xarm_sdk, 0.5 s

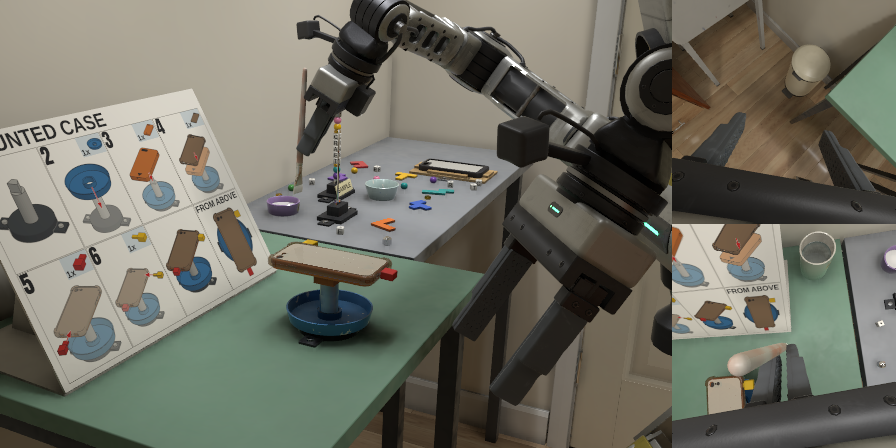R 494 -254 1007, 43 -19 -88, -39 -92 1, 8. L 370 351 1000, 53 5 -85, 9 -100 0, 82. Base. Camera 504 858 1265, -4 -95 -32, -100 4 2
right.set_servo_cartesian([493.6, -254.1, 1006.6, 179.2, -28.3, -22.4])
right.set_gripper_position(61)
left.set_servo_cartesian([370.1, 350.8, 999.8, 179.8, -32.2, 5.2])
left.set_gripper_position(637)
base.move(0.0, 0.0, 0.0)

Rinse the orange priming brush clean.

right.set_servo_cartesian([571.6, -356.2, 999.0, 178.7, -29.8, -20.8])
right.set_gripper_position(0)
left.set_servo_cartesian([370.1, 350.7, 999.9, 179.9, -32.2, 5.2])
base.move(-0.1, 0.0, 0.0)
